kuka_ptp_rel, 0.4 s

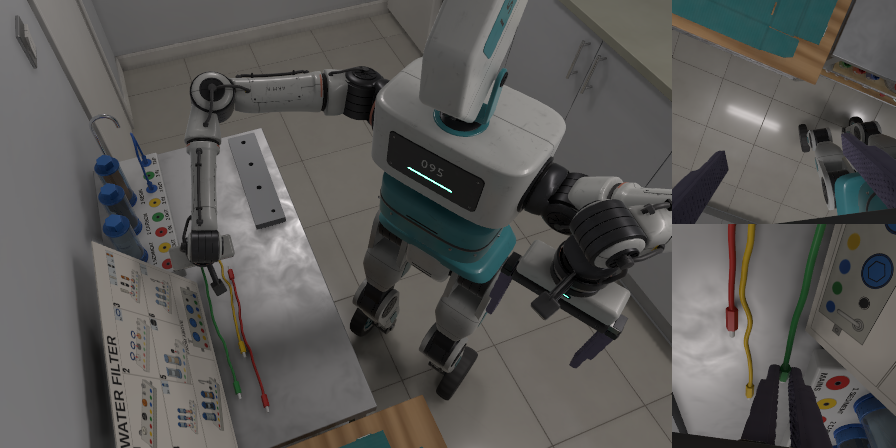R joints 102 42 -125 90 85 -90 -13, 462 -397 905, -15 -49 -86, 86 -49 13, 11. L joints -7 130 39 108 137 -100 39, 325 297 1228, 0 0 -100, 0 -100 0, 128. Torso joints 393. Base. Camera 770 267 1962, -46 -36 -81, -63 78 0

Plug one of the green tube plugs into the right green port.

R: PTP_REL {A1 9.90, A2 33.32, A3 -0.57, A4 24.08, A5 -17.28, A6 11.36, A7 3.28}
R: GRIP(0.0)
